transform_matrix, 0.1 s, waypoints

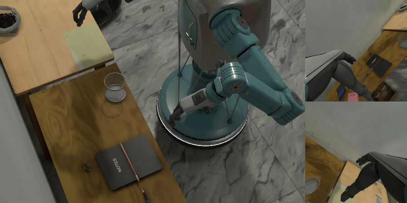R 503 27 385, 0 0 -100, 100 0 0, 96, tips 15 -12 123, 21 106 124, 4 106 125. L 311 474 373, 0 0 -100, -100 0 0, 96, tips 15 12 123, 21 -106 124, 4 -106 125. Camera 672 1155 1757, -16 -48 -86, -96 29 2
right matrix: 0.001 1.000 0.000 0.503 1.000 -0.001 0.000 0.027 0.000 0.000 -1.000 0.385; gripper: 0.096; thumb: 0.015 -0.012 0.123; index: 0.021 0.106 0.124; middle: 0.004 0.106 0.125
left matrix: -0.001 -1.000 0.000 0.311 -1.000 0.001 0.000 0.474 0.000 0.000 -1.000 0.373; gripper: 0.096; thumb: 0.015 0.012 0.123; index: 0.021 -0.106 0.124; middle: 0.004 -0.106 0.125

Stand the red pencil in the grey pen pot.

stay
